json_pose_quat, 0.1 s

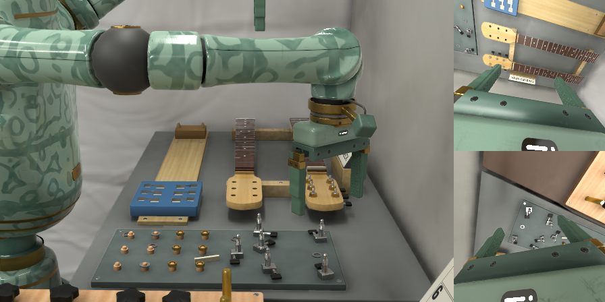R 629 -326 136, 0 0 -100, -81 -59 0, 110. L 534 165 355, 0 0 -100, 0 100 0, 110. Base. Camera 502 -1183 469, -3 96 -29, 100 3 -1
{"right": {"position": [0.629, -0.326, 0.136], "rotation": [0.002, -0.892, 0.452, -0.001], "gripper": 0.110}, "left": {"position": [0.534, 0.165, 0.355], "rotation": [0.001, -0.001, 1.000, -0.001], "gripper": 0.110}, "base": [0.000, 0.000, 0.000]}

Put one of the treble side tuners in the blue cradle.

{"right": {"position": [0.629, -0.326, 0.121], "gripper": 0.070}, "left": {"position": [0.534, 0.164, 0.356], "rotation": [0.001, 0.100, 0.995, -0.001]}}
